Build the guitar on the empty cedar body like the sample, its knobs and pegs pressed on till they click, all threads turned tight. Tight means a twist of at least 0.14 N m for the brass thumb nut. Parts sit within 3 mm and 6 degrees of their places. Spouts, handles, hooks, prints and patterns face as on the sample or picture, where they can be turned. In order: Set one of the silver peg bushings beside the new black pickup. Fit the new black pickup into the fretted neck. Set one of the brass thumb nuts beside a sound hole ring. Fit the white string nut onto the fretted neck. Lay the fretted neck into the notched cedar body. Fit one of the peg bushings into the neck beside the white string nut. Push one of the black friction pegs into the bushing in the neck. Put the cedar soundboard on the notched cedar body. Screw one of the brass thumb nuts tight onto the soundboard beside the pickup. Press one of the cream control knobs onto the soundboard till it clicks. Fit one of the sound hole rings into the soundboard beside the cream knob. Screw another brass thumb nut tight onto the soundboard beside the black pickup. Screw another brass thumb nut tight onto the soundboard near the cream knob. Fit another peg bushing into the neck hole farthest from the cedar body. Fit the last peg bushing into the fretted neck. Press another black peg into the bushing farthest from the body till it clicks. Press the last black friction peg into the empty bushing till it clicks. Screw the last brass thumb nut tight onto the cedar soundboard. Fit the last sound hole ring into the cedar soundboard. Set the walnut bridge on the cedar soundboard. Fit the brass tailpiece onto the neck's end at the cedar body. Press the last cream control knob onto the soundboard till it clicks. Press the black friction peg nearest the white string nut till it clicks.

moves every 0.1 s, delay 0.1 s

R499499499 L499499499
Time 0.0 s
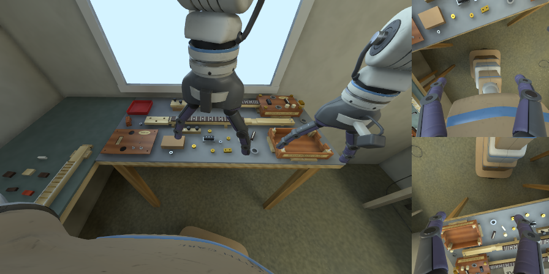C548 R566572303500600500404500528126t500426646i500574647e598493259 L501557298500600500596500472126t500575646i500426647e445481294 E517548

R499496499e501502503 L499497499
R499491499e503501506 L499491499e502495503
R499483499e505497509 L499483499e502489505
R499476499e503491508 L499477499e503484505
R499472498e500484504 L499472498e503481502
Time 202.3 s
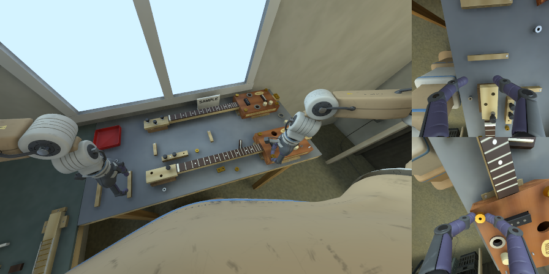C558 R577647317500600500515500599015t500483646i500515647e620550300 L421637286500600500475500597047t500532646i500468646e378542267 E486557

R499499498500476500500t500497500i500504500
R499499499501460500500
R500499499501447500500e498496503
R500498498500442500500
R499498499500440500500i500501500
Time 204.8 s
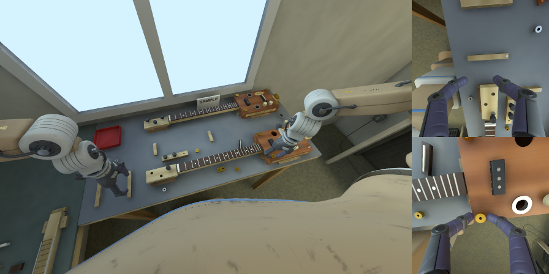C558 R577647317500600500598500519024t500479646i500520647e618545303 L421638286500600500475500597047t500532646i500468646e378542268 E486557

R499499499501451500500
R500498498500466500500t500505500i500495500
R500498499500481500500t500505500i500499500
Rt500503499i500494498
Rt500508497i500487495
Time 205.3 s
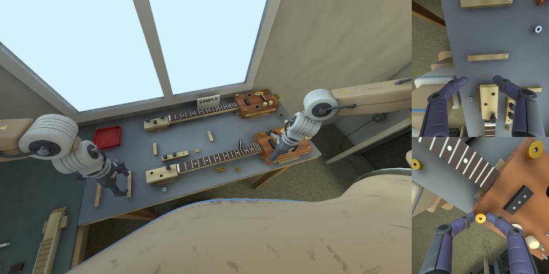C558 R577647317500600500566500575017t500484647i500517647e617544304 L421638286500600500475500597047t500532646i500468646e378542268 E486557

Rt500511495i500482493
Rt500507497i500489496
hold
R500498498500502500500
R500498498500512500500
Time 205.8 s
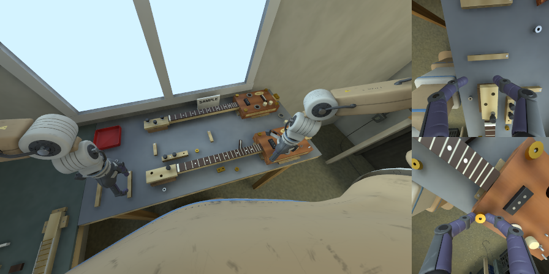C558 R577647317500600500566500575015t500484646i500515646e617544304 L421638286500600500475500597047t500532646i500468646e378542268 E486557

R500498499500525500500t500508497i500489496
R500499499500540500500
R499499498500553500500t500509496i500487495e499501501
R499498499500559500500t500510496i500486494
R500498499500559500500t500511496i500484494
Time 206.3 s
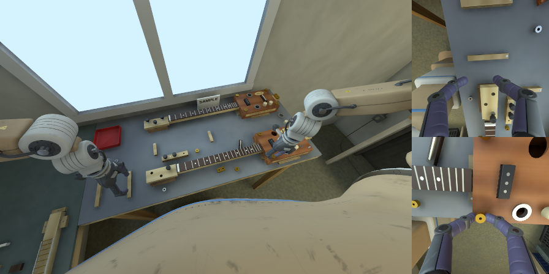C558 R577647317500600500598500518014t500485646i500515646e618544303 L421638286500600500475500597047t500532646i500468646e378542267 E486557

R500498499500561499500t500512495i500482492
R499498498500560499500t500513495i500481492
R499498498500559500500e499500501
R499499498500561500500
R499498499500560500500
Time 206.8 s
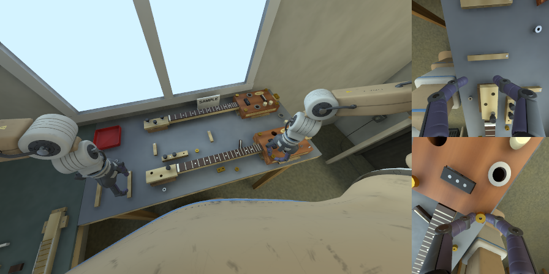C558 R577647317500600500560500420013t500485646i500515646e618545302 L421637285500600500475500597047t500532646i500468646e378542267 E486557

R499498499500561500500
R499498499500561500500
R499498499500559499500
R499498499500561499500e498501502
R499498499500561500500
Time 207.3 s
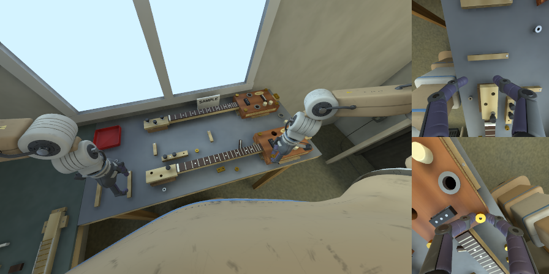C558 R577647317500600500455500410013t500485646i500515646e619547302 L421637286500600500475500597047t500532646i500468646e378542267 E486557

R499498499500560500500
R499499499500561500500
R499499499500560500500e499501501
R499498499500560500500
R499498499500560500500
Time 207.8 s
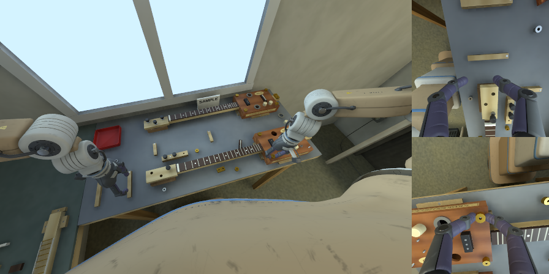C558 R577647317500600500401500511013t500485646i500515646e619548301 L421638286500600500475500597047t500532646i500468646e378542268 E486557

R499498499500560500500
R499498499500560500500
R499498499500560500500e499500501
R499499499500560499500
R499498499500559499500
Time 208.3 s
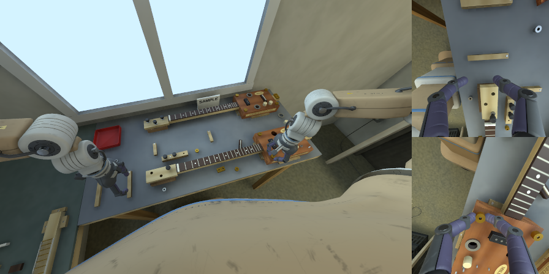C558 R577647317500600500454500589013t500485646i500515646e619549300 L421637286500600500475500597047t500532646i500468646e378542268 E486557

R500498499501549500500
R500499499501535500500t500510496i500486495
R499498499500518500500t500503499i500495499
R499498499500503500500t500499500i500501500
R500499499500488500500t500497500i500503500
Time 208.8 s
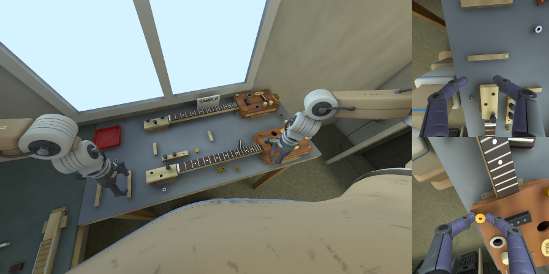C558 R577647317500600500517500599015t500484646i500515647e620550300 L421638286500600500475500597047t500532646i500468646e378542268 E486557

R500499498500476500500t500496500i500504500
R500499498500461500500i500504500
R499498499500447500500e499496503
R499498499500442500500
R499498499500440500500
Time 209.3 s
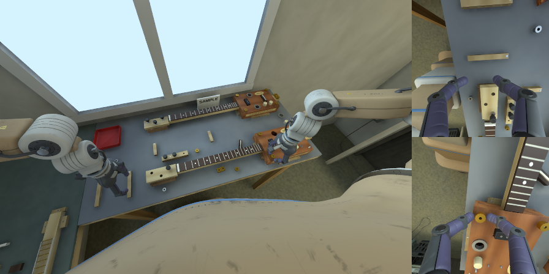C558 R577646317500600500452500588023t500480646i500519647e620550300 L421638286500600500475500597047t500532646i500468646e378542268 E486557

R500499499500441500500
R500498499500440500500e498497503
R500498499500439500500t500499500
R500499498500440500500
R500499499500439500500
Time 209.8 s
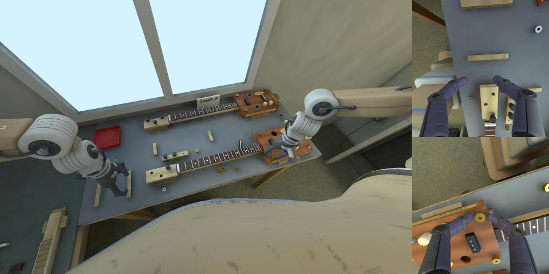C558 R577646317500600500400500498024t500479646i500520647e619548301 L421637286500600500475500597047t500532646i500468646e378542268 E486557

R499498499500440500500e498495504
R499498499500440500500
R500499498500439500500
R500499498500439500500
R500498499501439500500
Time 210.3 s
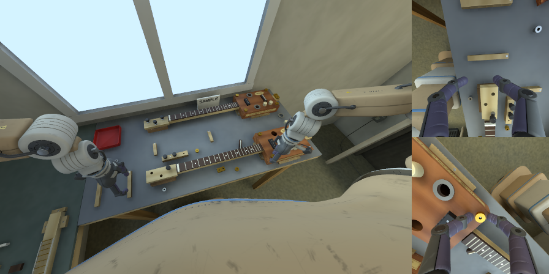C558 R577647317500600499457499410025t500479646i500520647e619547302 L421638286500600500475500597047t500532646i500468646e378542267 E486557

R499498499501440500500e497495504
R499499499500441500500
R499499499500440500500
R500499498500439500500
R500498498500440500500
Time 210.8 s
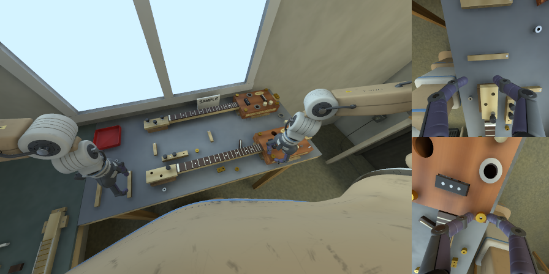C558 R577646317500600500570500429025t500479646i500520647e618545302 L421637286500600500475500597047t500532646i500468646e378542267 E486557

R500498499500440500500
R499498499500440500500e497495504
R499499499500440500500
R500499499500440500500
R500499499500442500500t500506500i500495500
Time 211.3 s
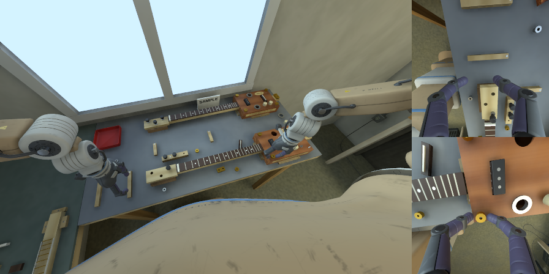C558 R577647317500600500598500519025t500479646i500520647e618544303 L421638286500600500475500597047t500532646i500468646e378542267 E486557

R500498499500452500500
R500498499500465500500t500506500i500495500
R500498498500480500500t500501500i500494500
R500499498t500504498i500494498
Rt500509496i500487495
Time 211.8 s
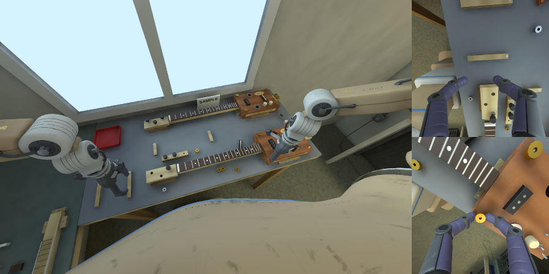C558 R577646317500600500566500575017t500483647i500516648e618544303 L421638286500600500475500597047t500532646i500468646e378542267 E486557

Rt500514494i500481491
Rt500514494i500481491
Rt500509497i500487495
R499498499500502500500t500506498i500492497
R499498499500512500500
